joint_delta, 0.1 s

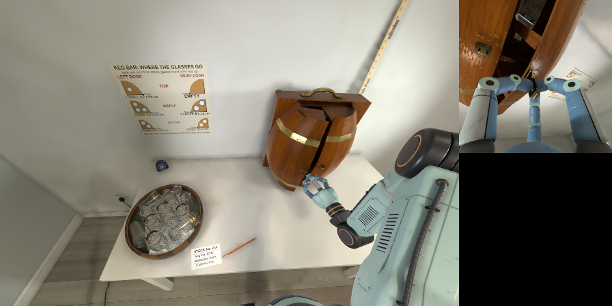R joints 41 47 133 -54 -95 -91, 471 -166 234, 97 23 0, -23 97 0, 0, tips 0 -13 131, 5 2 133, -5 1 133. Torso joints 306. Base. Head -3 43. Camera 53 206 784, 73 -4 -68, -5 -100 0

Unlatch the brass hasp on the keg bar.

R502501498495501501507t500512491i480490481m519490481
